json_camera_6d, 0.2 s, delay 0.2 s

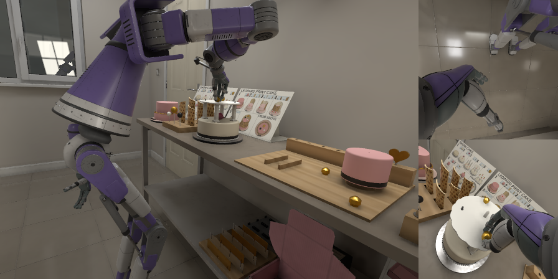R 40 -200 1085, -9 95 30, 50 -22 84, 16, tips 14 32 124, 24 63 125, 5 63 125, -10 43 56. L -629 272 1036, -24 59 -77, -20 -81 -56, 96, tips 15 12 123, 21 -106 124, 4 -106 125, -13 -107 122. Base. Camera 1079, 6 -97 -24
{"right": {"position": [0.040, -0.200, 1.085], "rotation": [-0.859, -0.230, 0.457, 0.503, -0.215, 0.837], "gripper": 0.016, "thumb": [0.014, 0.032, 0.124], "index": [0.024, 0.063, 0.125], "middle": [0.005, 0.063, 0.125], "ring": [-0.010, 0.043, 0.056]}, "left": {"position": [-0.629, 0.272, 1.036], "rotation": [0.949, -0.016, -0.314, -0.197, -0.808, -0.556], "gripper": 0.096, "thumb": [0.015, 0.012, 0.123], "index": [0.021, -0.106, 0.124], "middle": [0.004, -0.106, 0.125], "ring": [-0.013, -0.107, 0.122]}, "base": [0.000, 0.000, 0.000]}

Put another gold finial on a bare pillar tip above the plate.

{"right": {"position": [0.040, -0.200, 1.087], "rotation": [-0.088, -0.302, 0.949, 0.996, -0.006, 0.090], "gripper": 0.002, "thumb": [0.018, 0.052, 0.117], "index": [0.022, 0.053, 0.122], "middle": [0.005, 0.051, 0.120], "ring": [-0.010, 0.043, 0.056]}, "left": {"position": [-0.629, 0.272, 1.036], "rotation": [0.949, -0.017, -0.315, -0.199, -0.806, -0.557], "gripper": 0.096, "thumb": [0.015, 0.012, 0.123], "index": [0.021, -0.106, 0.124], "middle": [0.004, -0.106, 0.125], "ring": [-0.013, -0.107, 0.122]}, "base": [0.000, 0.000, 0.000]}
